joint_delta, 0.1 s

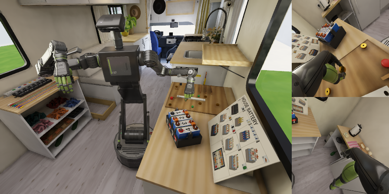R joints 86 63 -46 129 -92 95 -139, 378 -211 382, 0 -1 -100, 92 39 0, 96, tips 15 -12 123, 21 106 124, 4 106 125, -13 107 122, -28 104 102. L joints -49 14 76 111 86 -88 -68, 69 514 63, 0 0 -100, -96 29 0, 9, tips 15 -29 124, 15 -63 125, 7 -44 65, -9 -40 58, -21 -41 52. Torso joints 457. Base. Camera 1005 282 726, -82 -10 -56, -7 100 -7

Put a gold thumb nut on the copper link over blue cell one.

Rt500500500 L500569490525534462519491t501486496i502514495m500500497r499499499l500499499 B500500500
